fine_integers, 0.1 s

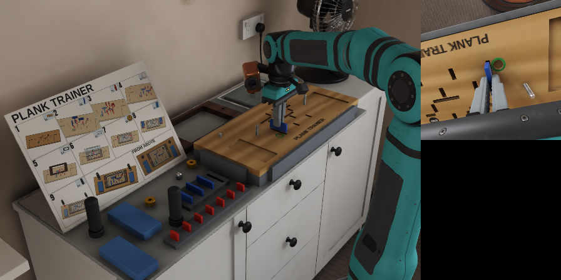R 533 -42 96, 0 0 -100, -42 91 0, 6. Camera -563 661 792, 79 -35 -50, -42 -91 -3
53321,-4217,9610,-6708,30682,-9,601

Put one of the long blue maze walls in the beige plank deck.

53277,-4177,9256,-6708,30688,-5,49
